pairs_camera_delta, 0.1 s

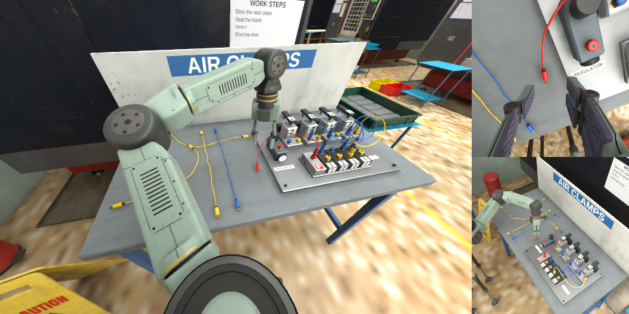R 100 -58 573, 4 77 63, 98 10 -19, 45. Base. Head -4 44. Camera 492, 0 -72 -69

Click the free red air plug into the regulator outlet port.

position x=-17 y=+10 z=+28 rotation rx=-12.0 ry=-0.9 rz=-1.7 | base forward=+0 left=+0 turn_left=+0.0
